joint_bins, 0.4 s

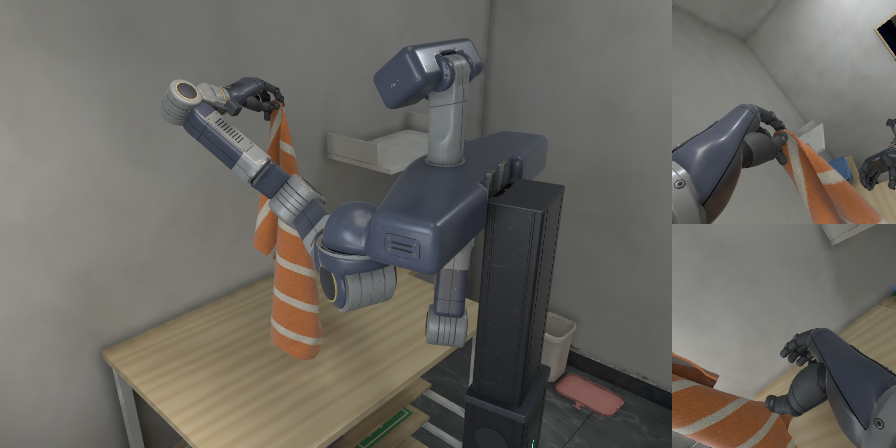R joints 88 -9 -22 123 77 -84 21, 392 -306 1143, 63 76 -14, 77 -64 1, 60, tips 15 9 125, 21 84 125, 4 84 125, -12 85 121, -27 87 109. L joints -31 96 45 59 35 -115 -47, 489 -85 1467, -7 -71 -70, 8 69 -72, 0, tips 20 -68 115, 20 -78 125, 5 -37 119, -13 -58 121, -28 -60 110. Torso joints 686. Base. Camera -340 880 1735, 52 -76 -39, -83 -56 -3

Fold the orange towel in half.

129 137 128 130 130 125 139 160 128 128 128 128 128 128 128 128 128 128 128 128 128 128 128 134 128 117 118 146 129 133 0 128 128 128 128 128 128 128 128 128 128 128 128 128 128 128 126 128 128 128
